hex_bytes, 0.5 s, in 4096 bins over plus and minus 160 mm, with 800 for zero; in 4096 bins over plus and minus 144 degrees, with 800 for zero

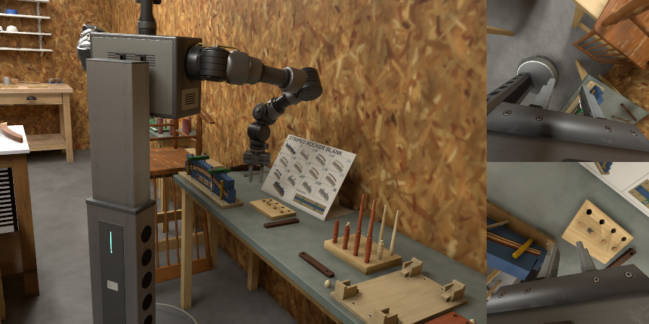R 81 548 1691, 0 100 0, 98 0 -22, 33. L -475 359 2012, 0 100 0, 66 0 75, 48. Base. Camera 667, 1 27 96, 100 -5 0

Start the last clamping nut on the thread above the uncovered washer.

78CA96A6B7FF7FE5B8B38800800800800800800904800800800
